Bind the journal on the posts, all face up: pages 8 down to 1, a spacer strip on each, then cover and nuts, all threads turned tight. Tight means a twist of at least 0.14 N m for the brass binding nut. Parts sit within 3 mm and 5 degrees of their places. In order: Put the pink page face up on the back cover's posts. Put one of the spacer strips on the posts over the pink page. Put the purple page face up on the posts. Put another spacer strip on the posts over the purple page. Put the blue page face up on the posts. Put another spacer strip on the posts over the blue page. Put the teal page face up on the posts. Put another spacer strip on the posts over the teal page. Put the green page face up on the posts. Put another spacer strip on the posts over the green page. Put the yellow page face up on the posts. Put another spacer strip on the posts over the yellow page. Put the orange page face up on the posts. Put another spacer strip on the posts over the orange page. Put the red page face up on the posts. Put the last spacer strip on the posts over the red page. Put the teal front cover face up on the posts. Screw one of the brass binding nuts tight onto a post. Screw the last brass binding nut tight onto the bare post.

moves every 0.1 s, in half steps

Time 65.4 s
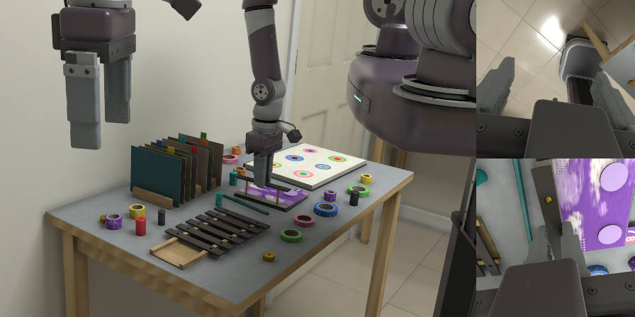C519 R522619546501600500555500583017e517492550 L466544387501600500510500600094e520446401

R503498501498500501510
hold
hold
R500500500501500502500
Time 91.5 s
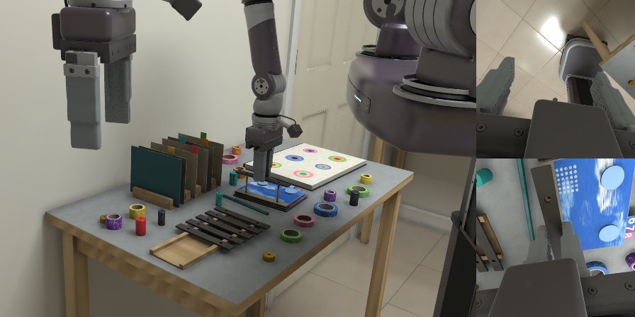C519 R522616546500600499555501584017e516489551 L466544387501600500510500600094e520446401

R504506498
R502508499
R502508499
R502506499
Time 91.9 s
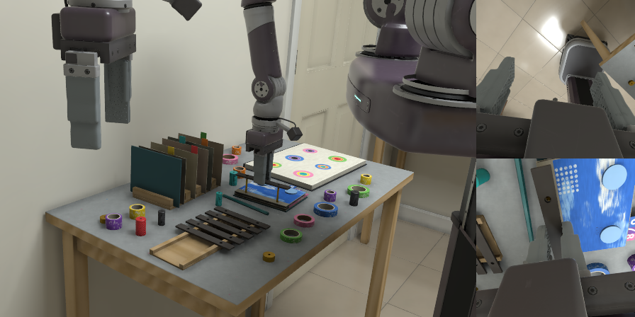C519 R522618546500600499555501583017e516491551 L466544387501600500510500600094e520446401

R502504499
R500502500
hold
hold
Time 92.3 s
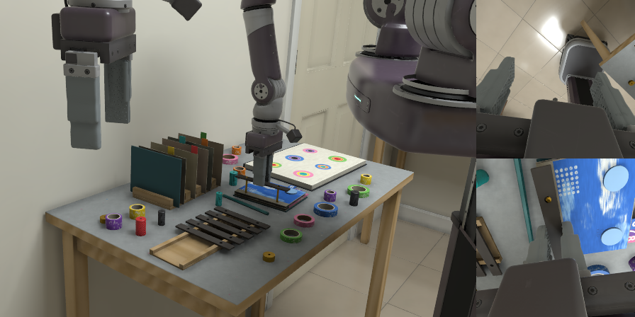C519 R522618546500600499555501583017e516492551 L466544387501600500510500600094e520446401

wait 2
R504500500
hold
R503502501
R502504499
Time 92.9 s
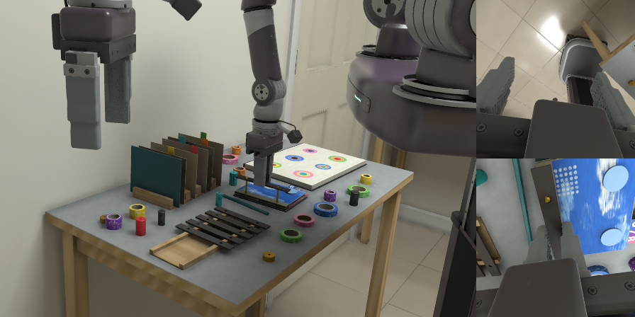C519 R522619546500600499555501583017e516492551 L466544387501600500510500600094e520446401

R502506499
R502508499
R502510499
R502510499
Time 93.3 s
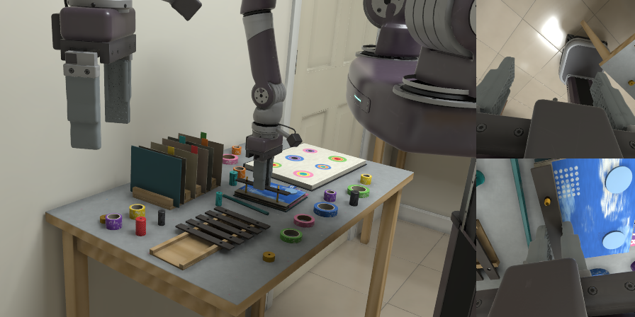C519 R522621546500600499555501583017e516495551 L466544387501600500510500600094e520446401

R503508501
R503508501
R502510499
R500510500
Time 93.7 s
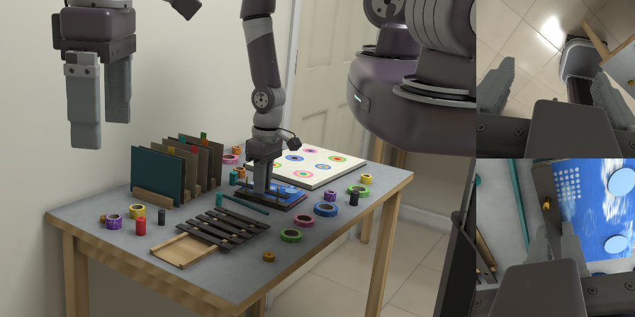C519 R522624546500600499555501583017e516497552 L466544387501600500510500600094e520446401

R502510499
R502510499
R502508499
R502506499
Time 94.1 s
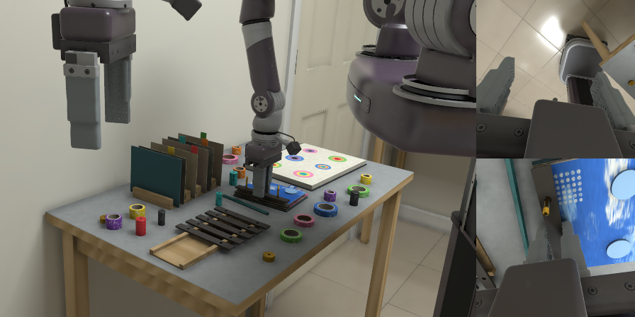C519 R522626546500600499555501583017e515499552 L466544387501600500510500600094e520446401

R502506499
R502504499500500500510
hold
hold
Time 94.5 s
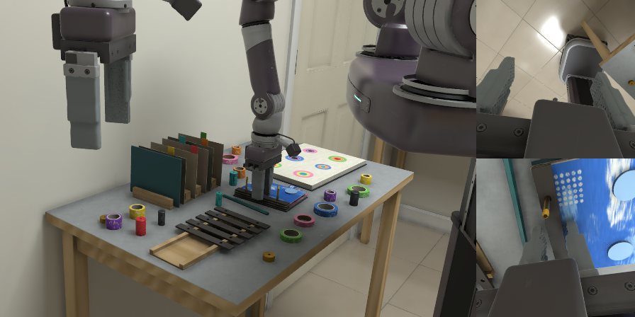C519 R522627546500600499555501583027e515501552 L466544387501600500510500600094e520446401

hold
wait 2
R498482501
R495462503502500499484
R485440505
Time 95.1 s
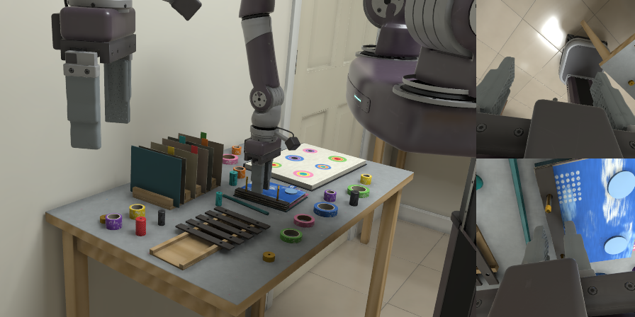C519 R521621547501600500555500583012e515497551 L466544387501600500510500600094e520446401

R470420507
R455412512
R441410516
R427416523498498501500
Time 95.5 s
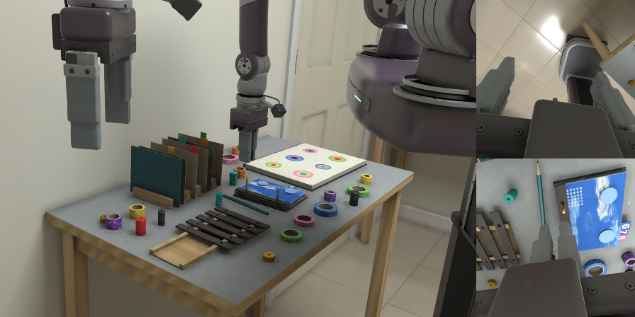C519 R510602550500600500555500584011e517478546 L466544387501600500510500600094e520446401

R418428527
R409442532
R403456534
R400472536499500503500
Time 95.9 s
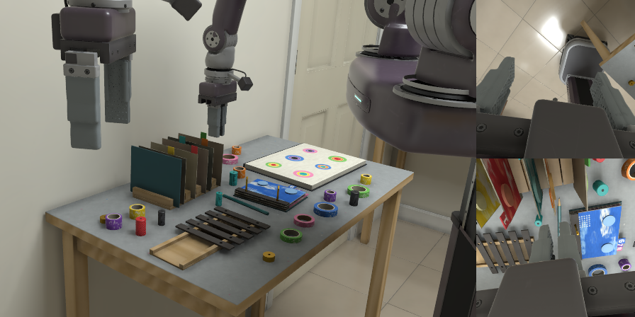C519 R490591557500600500554500584011e516470543 L466544387501600500510500600094e520446401

R403486534497500504500
R419500529495500504500
R437510525
R459514517499498503500
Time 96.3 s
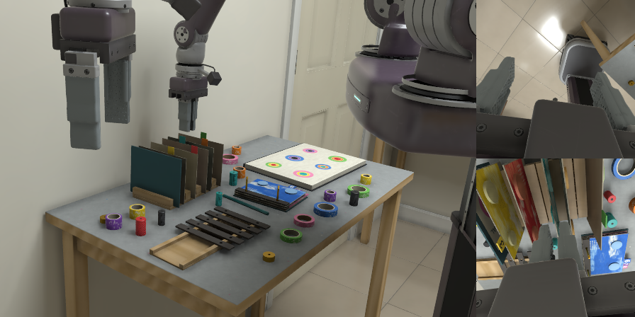C519 R473592563499600497554503584011e512478544 L465544387501600500510500600094e520446401

R479512508
R493506503
hold
hold
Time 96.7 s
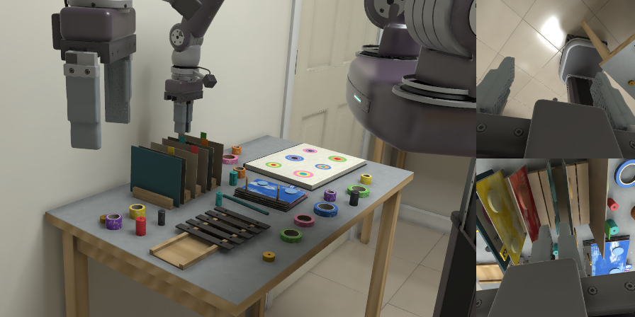C519 R471593563498600497554503584011e511482544 L466544387501600500510500600094e520446401

R502498499
hold
R502502499
R503510501500502500500
R503518501
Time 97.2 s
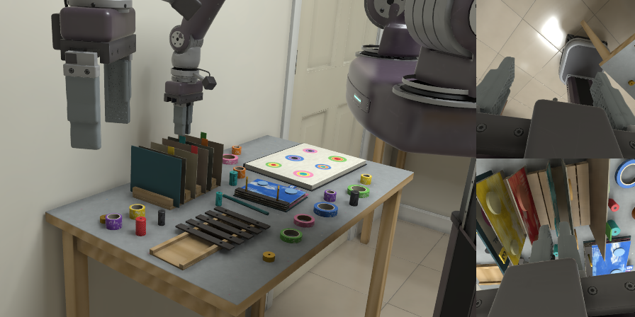C519 R471595563498600497554503584011e511483544 L466544387501600500510500600094e520446401

R502526499
R501526497
R499522498503502501500
R498516496504502500500
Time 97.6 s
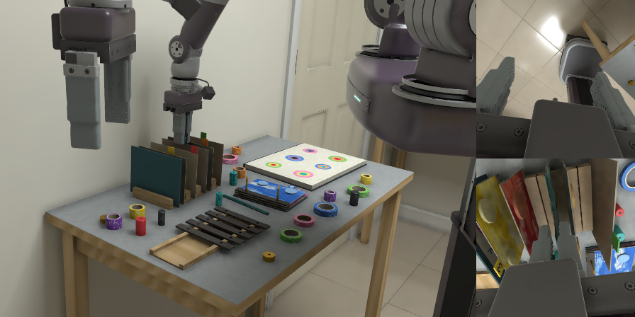C519 R471600563498600498555502583011e510487545 L466544387501600500510500600094e520446401

R500508496505500497500
R501502497
R501500497
hold
hold
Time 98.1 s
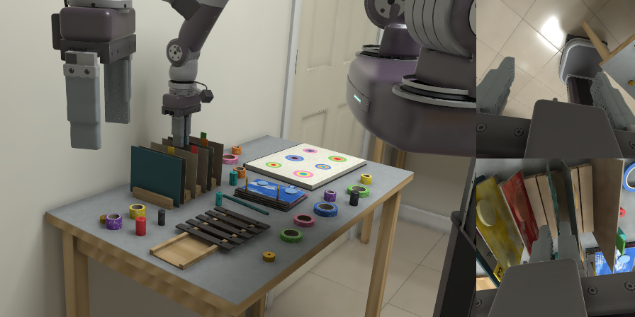C519 R471602563500600500555500584011e509489543 L466544387501600500510500600094e520446401

R502496499500500500489
hold
R502498499
hold
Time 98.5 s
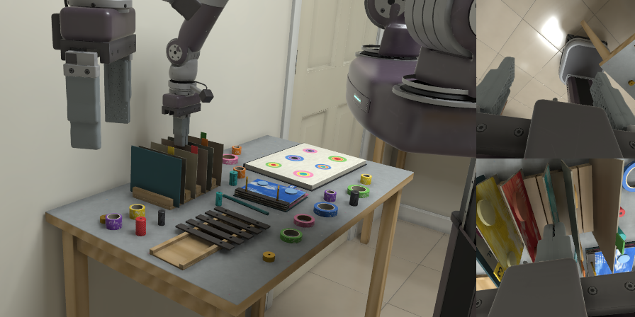C519 R471601563500600500555500584001e509489543 L466544387501600500510500600094e520446401

R502494499
R502488499
R502480499
R504474498
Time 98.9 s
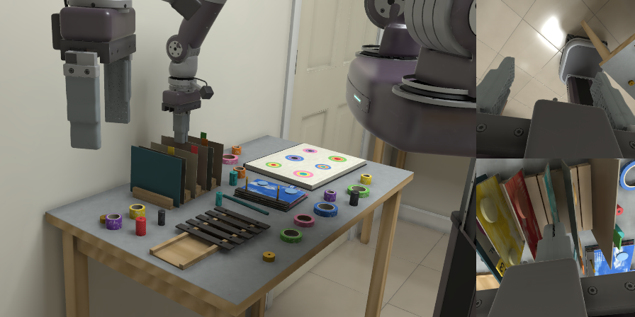C519 R471599563500600500555500584001e509487543 L466544387501600500510500600094e520446401

R502474499
R502478499
R502484499
hold
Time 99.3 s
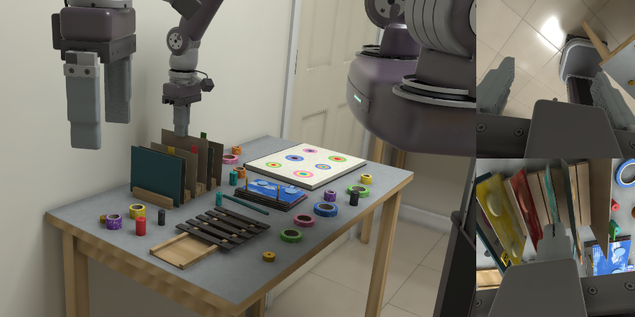C519 R471595562500600500555500584001e510483543 L466544387501600500510500600094e520446401

hold
hold
R503480501
R503456501
R502428499
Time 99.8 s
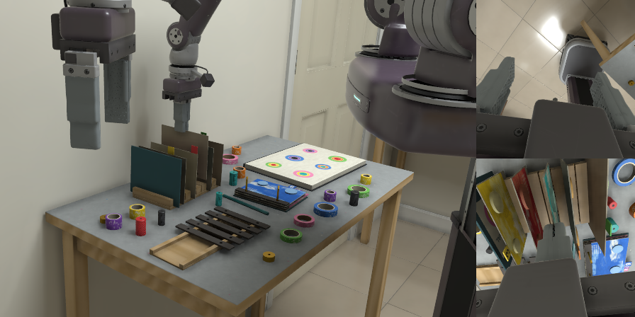C519 R471591563500600500555500584001e511480542 L465544387501600500510500600094e520446401

R504408498
R508400498501496502500
R515400499505494506500
R528412502509490514500
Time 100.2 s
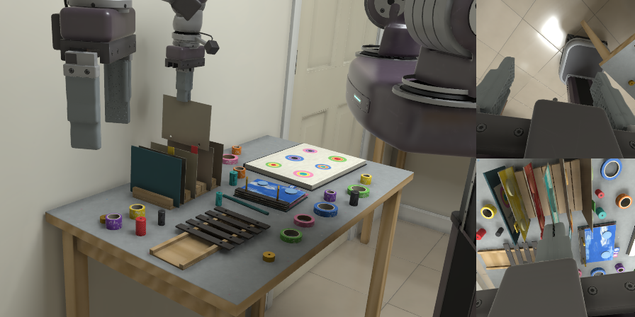C519 R472570563497600502553500585001e518463539 L466544387501600500510500600094e520446401

R538424506511486519500
R544434515517484523500
R548440522521486526500
R550446527523488525500
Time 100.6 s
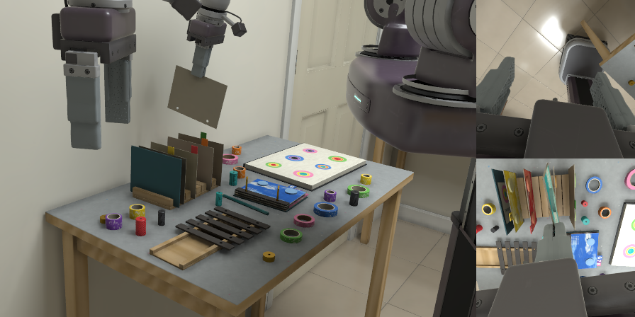C519 R481555566478597513544498590001e532447535 L466544387501600500510500600094e520446401

R552452531524488522500
R544464528521490517500
R537476522518492509500
R532480520516492506500e535494490 Le500498500
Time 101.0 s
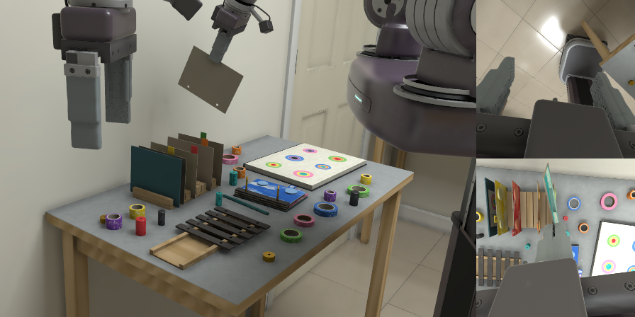C519 R490547571464590526537489592001e544439533 L466544387501600500510500600094e520446401

R532482520516492506500e546506481 Le500498500
R539482522518490505500e553510477 Le498498501
R553480524521484503500e556506478 Le497498499
R560484525524478500500e548496489
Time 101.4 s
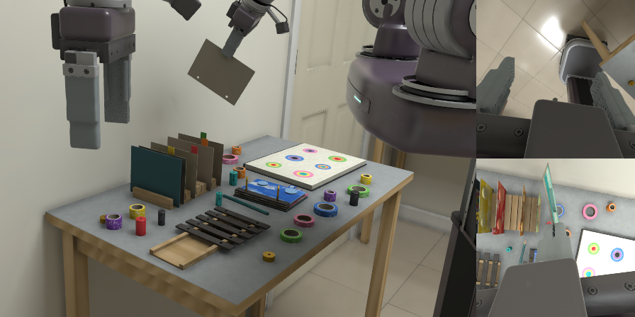C519 R498544576458584534529477593001e555440529 L466544387501600500510500600094e519445401

R558492519522474499500
R555500514519468498500
R555506509517464494500
R556514507517462494500
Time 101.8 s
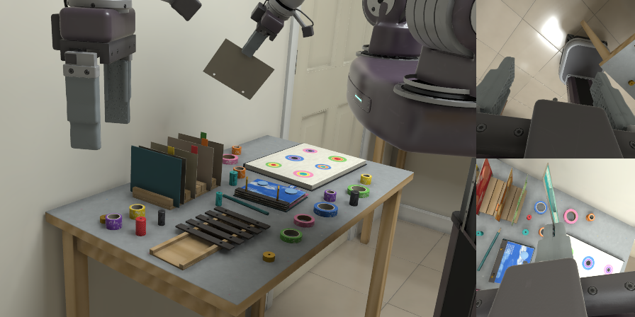C519 R510544579451580536506462592001e561438531 L465544387501600500510500600094e519445401

R554520501516462497500
R548524495513460499500
R539528493510460502500
R529532491510460507500
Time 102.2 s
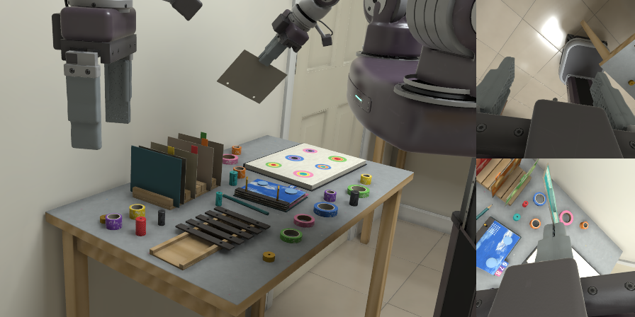C519 R520549578442577527478453586001e565441539 L466544386501600500510500600094e519445401

R520534486509458509500
R513532485507456514500
R508532483507454519500
R503530479508452523500
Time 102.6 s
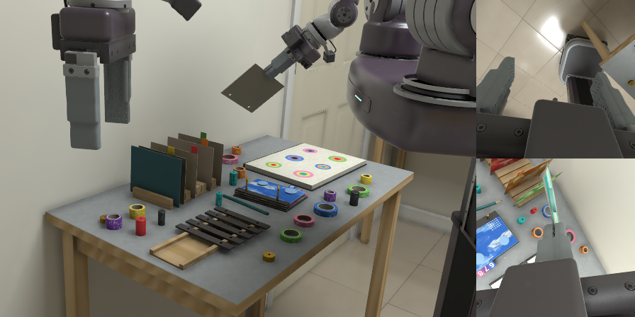C519 R523557575428569509457445571001e569451553 L466544387501600500510500600094e519445401

R502530477510450526500
R502530475512448530500
R503532474513448532500
R507534472513446532500
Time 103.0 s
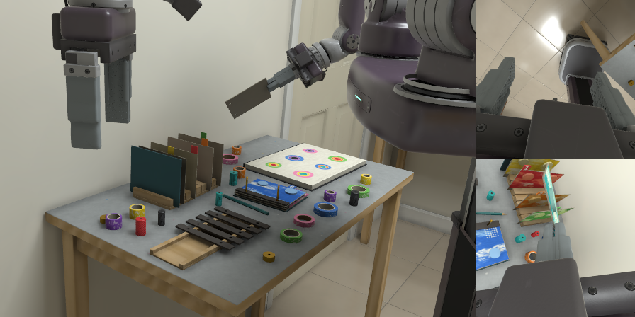C519 R523564570416552483447429546001e574467567 L466544387501600500510500600094e519445401

R513538472513444533500
R518544472514444535500
R525550473516444534500
R531558477517446532500
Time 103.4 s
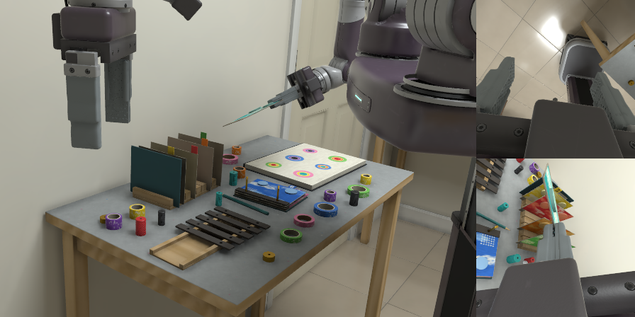C519 R527574564419534451454412515001e575488578 L466544387501600500510500600094e519445401

R535566481516448530500
R536576487517450527500
R536582496519454522500
R532584503519462517500
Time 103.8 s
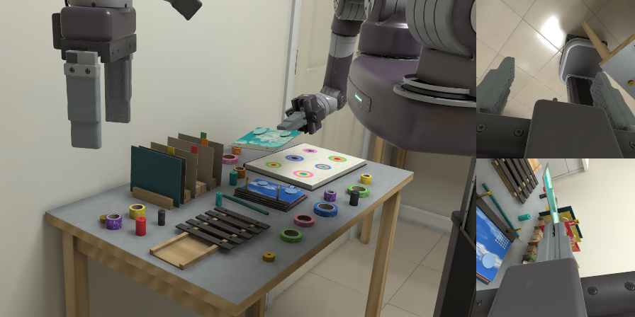C519 R535591562437526427473404489001e573511582 L466544387501600500510500600094e519445401

R523582507518472514500
R513570509515480508500
R506550508511490504500
R501528506505496502500
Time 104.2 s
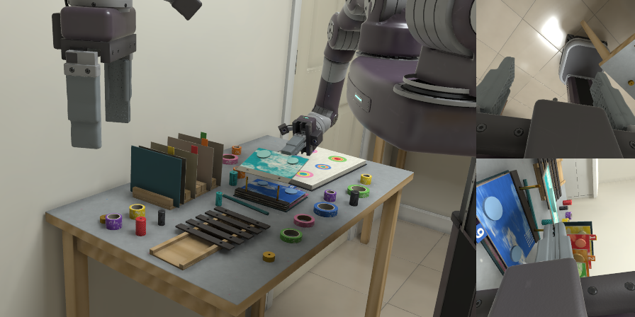C519 R539606564448529420483404477001e572528581 L466544387501600500510500600094e519445401

hold
R500500500
R502498499502502499500
hold
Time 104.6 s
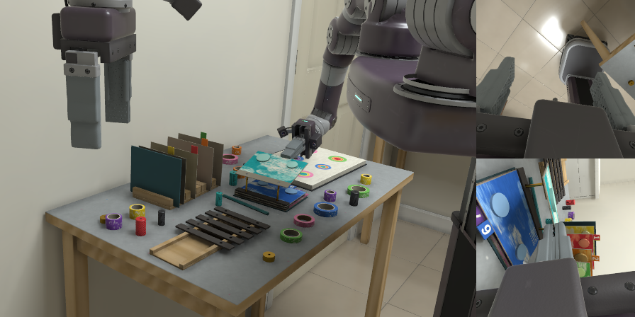C519 R538607565448530420484404475001e572529580 L466544387501600500510500600094e519445401

hold
hold
R502500499
R502504499501502502500
R504506498
